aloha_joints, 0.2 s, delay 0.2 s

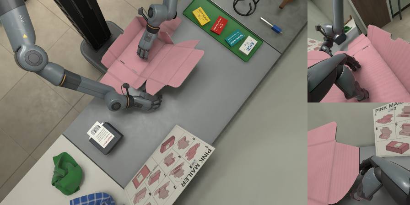R joints 48 48 -90 62 29 20 107, 659 -162 49, -1 77 -64, 100 1 0, 57, tips 17 10 124, 27 83 125, 6 83 125, -16 84 121. L joints 61 45 -99 84 -70 19 130, 457 4 18, 2 0 -100, -21 98 -1, 69, tips 17 -4 123, 27 -89 125, 6 -89 124, -16 -90 121. Torso joints 805. Base. Camera 767 -300 1011, -8 11 -99, 77 64 1
[1.066, 0.785, -1.724, 1.472, -1.223, 0.328, 2.275, 0.72, 0.017, -0.004, 0.123, 0.027, -0.089, 0.125, 0.006, -0.089, 0.124, -0.016, -0.090, 0.121, 0.842, 0.839, -1.573, 1.083, 0.509, 0.354, 1.860, 0.59, 0.017, 0.010, 0.124, 0.027, 0.083, 0.125, 0.006, 0.083, 0.125, -0.016, 0.084, 0.121, 0.805, 0.000, 0.000, 0.000]

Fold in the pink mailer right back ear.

[1.050, 0.772, -1.723, 1.448, -1.217, 0.331, 2.259, 0.72, 0.018, -0.007, 0.124, 0.028, -0.091, 0.124, 0.006, -0.092, 0.125, -0.016, -0.090, 0.121, 0.843, 0.838, -1.578, 1.077, 0.509, 0.358, 1.863, 0.60, 0.017, 0.010, 0.124, 0.027, 0.083, 0.125, 0.006, 0.084, 0.125, -0.016, 0.084, 0.121, 0.804, 0.000, 0.000, 0.000]
